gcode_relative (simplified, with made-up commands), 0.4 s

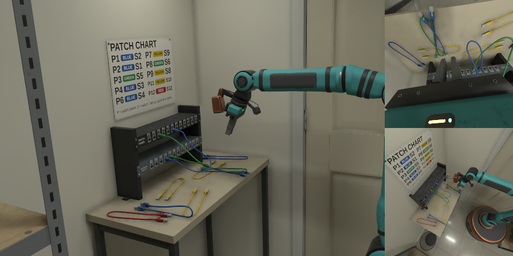R 673 53 207, 36 8 -93, -22 98 0, 12. Camera -175 1374 599, 60 -76 -23, -79 -61 -6

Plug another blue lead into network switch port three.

G91 G1 X57.6 Y-14.8 Z-79.4 A-1.4 B6.6 C5.3 S12.0
